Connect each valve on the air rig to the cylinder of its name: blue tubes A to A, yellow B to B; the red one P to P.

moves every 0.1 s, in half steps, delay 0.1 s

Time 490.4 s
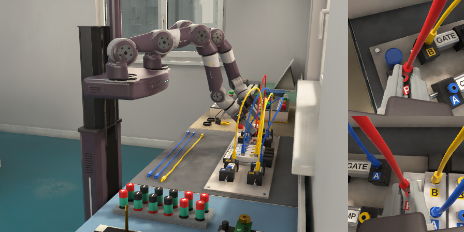C514 R589616652570571496495500400012e522510645 L609616711547571447426500433012e547515731

R498500499
L500498498
R497502497 L500500498
R497508495502500500500 L496506499
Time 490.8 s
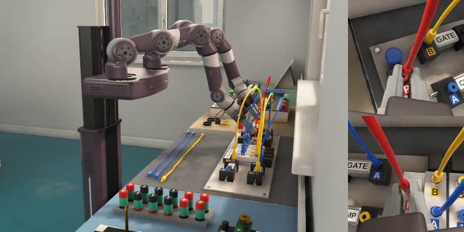C514 R589616652570571496495500400012e522511645 L609616711548570447426500433012e547515731

R497514495504500499500 L494512501
R497514497 L496512501
R498512499 L498510500
R498512499 L498512499
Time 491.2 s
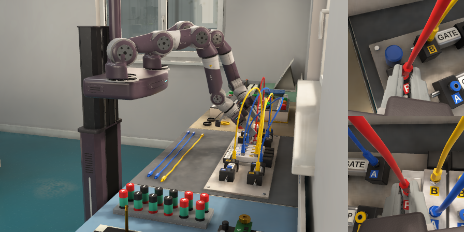C514 R589619651570571497495501400012e522513645 L608618712547570447426500433012e547517732

R496514499 L498514499
R496516499 L498514499
R496522499499500504500 L498520500503500503500
R495528497 L496526501
